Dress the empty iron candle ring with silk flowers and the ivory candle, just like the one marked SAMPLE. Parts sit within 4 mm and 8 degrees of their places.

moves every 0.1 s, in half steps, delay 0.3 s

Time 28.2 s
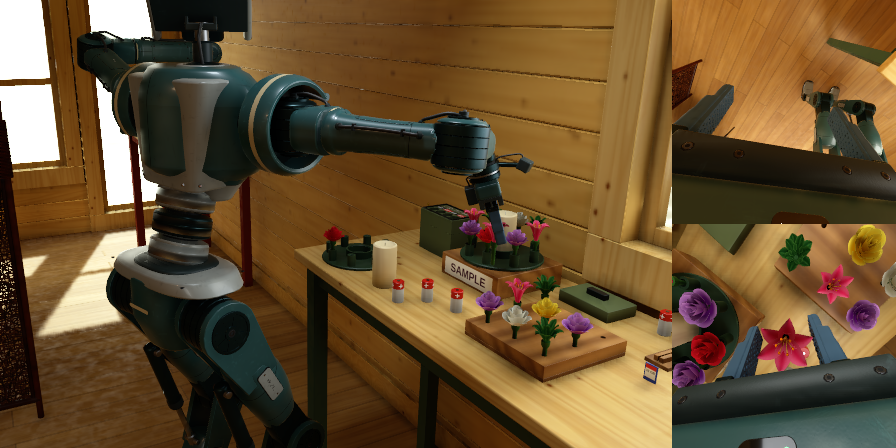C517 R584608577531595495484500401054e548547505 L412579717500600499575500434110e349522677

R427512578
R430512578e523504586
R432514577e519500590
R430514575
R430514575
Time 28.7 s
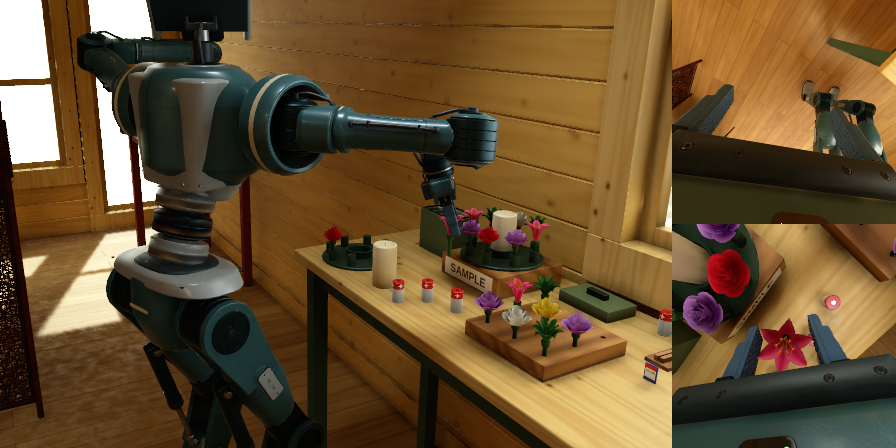C517 R564611597531595495484500401054e556548523 L412579717500600500575500434110e349522677

R429516576
R430516578
R432516577
R435516571
R438516566
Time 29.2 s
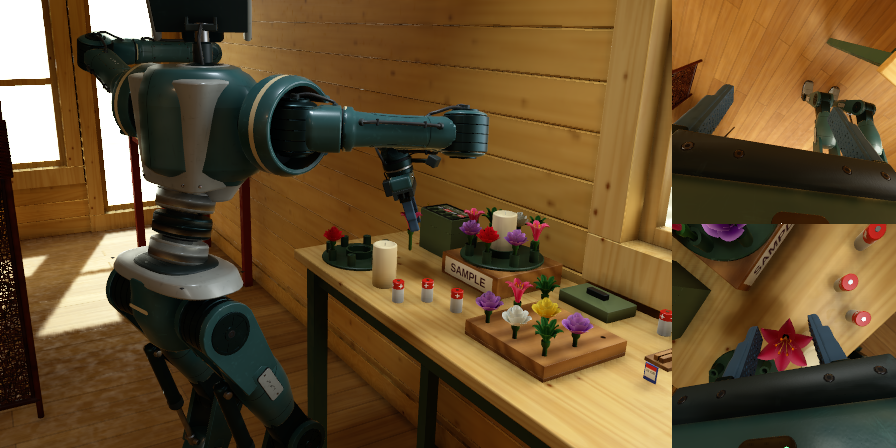C517 R545616618531595495484500401054e559550550 L412579717500600500575500434110e349522677

R451516554
R470520532
R486516515
R497508505
R499502501
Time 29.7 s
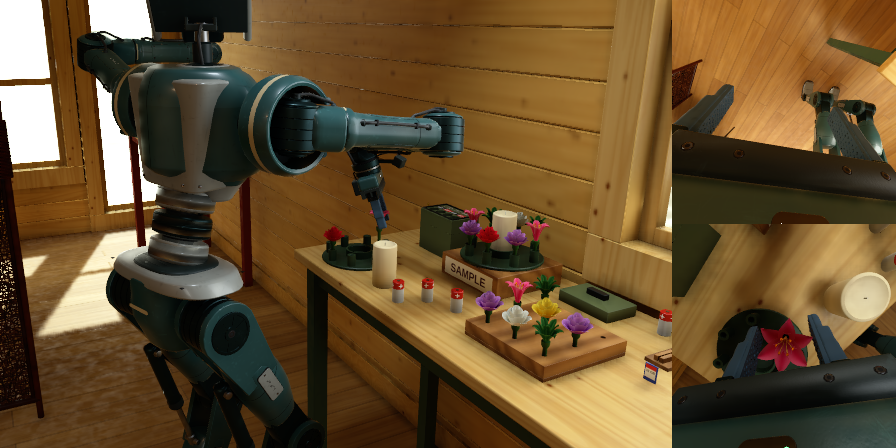C517 R529620635531595495484500401054e553555574 L412579717500600499575500434110e349522677

hold
hold
R501510501499500501500
R504518502496500501500
R501522501
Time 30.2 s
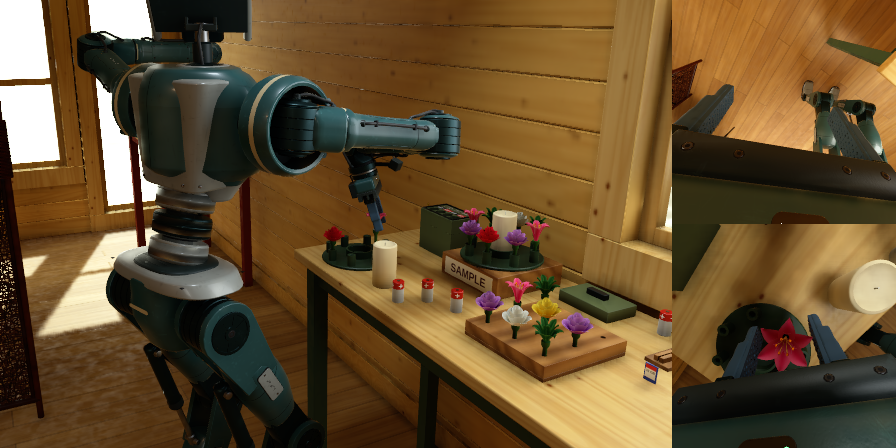C517 R527622636531595495484500401054e551556576 L412579717500600499575500434110e349522677

R500520500
R500524500
R500526500
R500528500
R500526500
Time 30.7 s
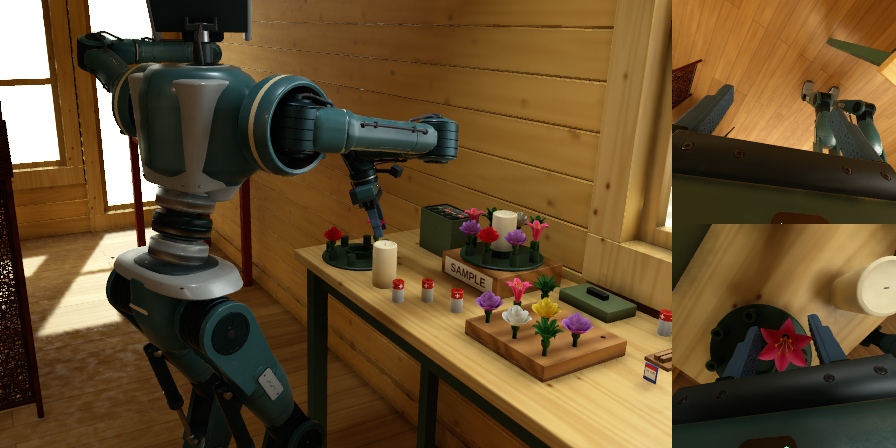C517 R528627637530595493484498401054e551558577 L412579717500600499575500434110e349522677

R500516500
hold
hold
R500502500499500501514
hold
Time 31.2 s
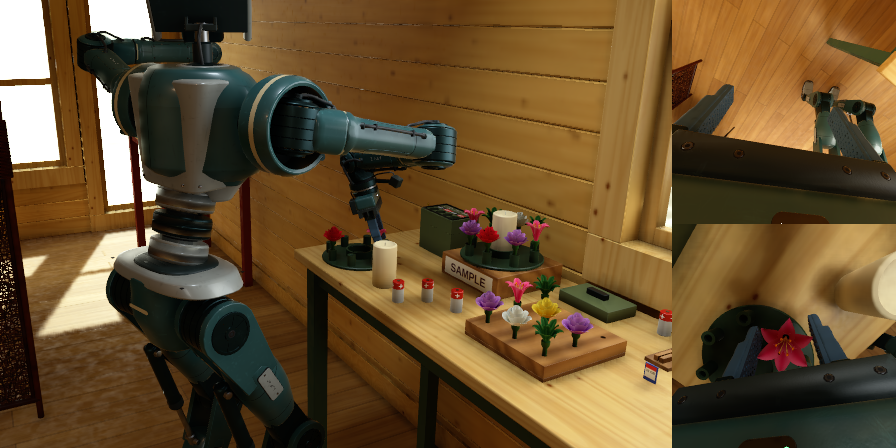C517 R528632637530595494484499401054e550561578 L412579717500600499575500434110e349522677

hold
hold
R500488500
R500466500
R503442497
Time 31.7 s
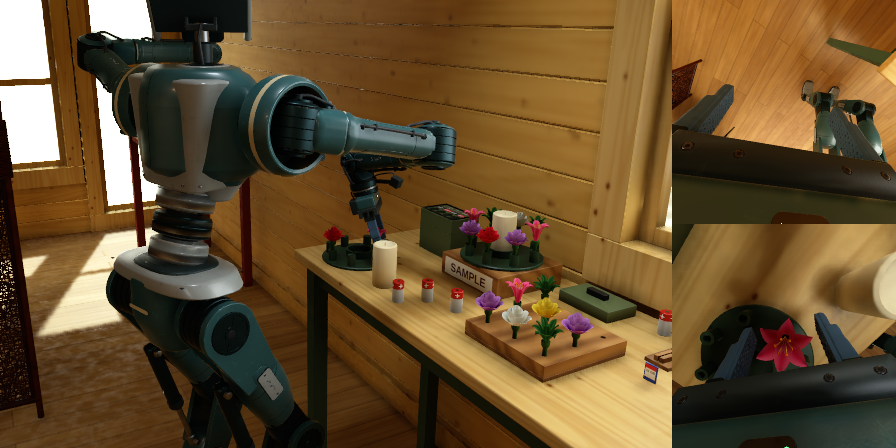C517 R528633637530595493484498401068e550561578 L412579717500600499575500434110e349522677

R506424495
R518420481500496500500
R536424463500494500500
R553434445500492500500
R562450434500492500500
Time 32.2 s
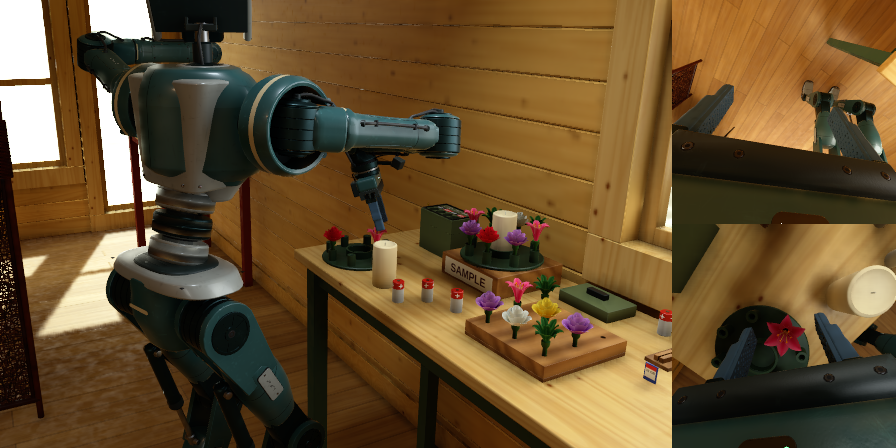C517 R529619636530595493484498401068e551556576 L412579717500600499575500434110e349522677

R568466429500490500500
R571478426500490500500
R574484424500490500500e505486394
R574490424500488500500e496488396
R575494425500488500500
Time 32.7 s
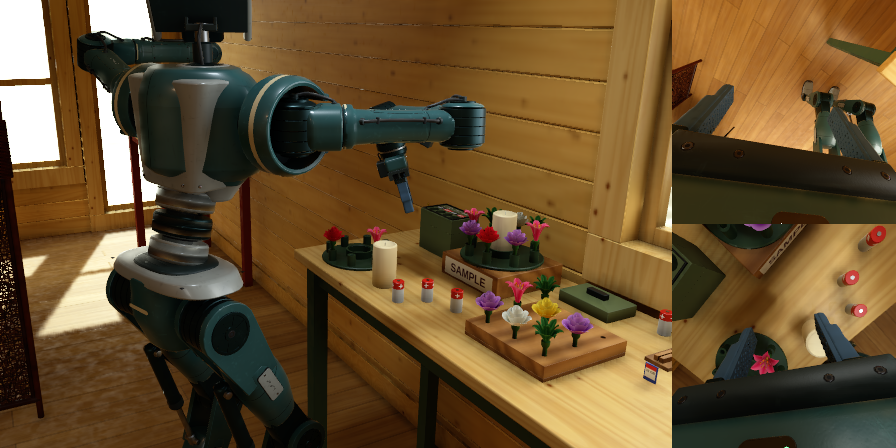C517 R543605621530595496492499400068e558547555 L412579717500600499575500434110e349522677

R573496425501490499500
R574496424501490499500
R574498424500488500500
R575500425500488500500
R574502424499490499500
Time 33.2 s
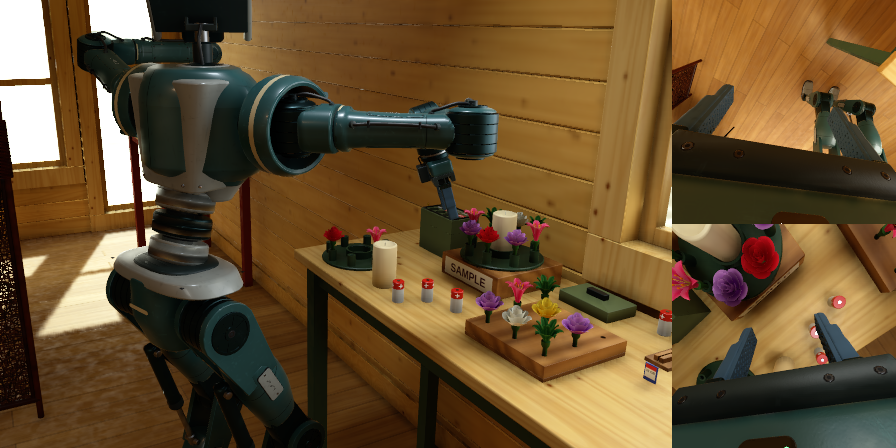C517 R566602599531595501503500400068e557545525 L412579717500600499575500434110e349522677

R573506425499490499500
R573512425500488500500
R571522426500488500500
R570534428501490499500
R560548439500492497500
